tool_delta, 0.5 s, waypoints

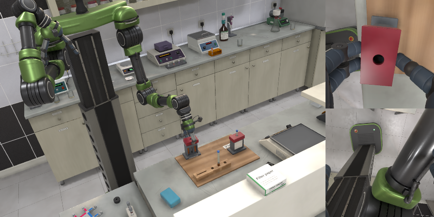R -510 368 1162, 4 100 -5, -79 0 -62, 126, tips 0 -75 146, 12 74 147, -12 74 147. L 34 950 1210, 5 99 13, 34 11 -94, 37, tips 0 26 144, 12 -28 146, -12 -28 146. Base. Camera 1995, -7 51 86, 99 13 0

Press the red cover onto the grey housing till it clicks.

R499499500500500500500 L497500508501499500485t500474490i500524492m500525492 B500500500
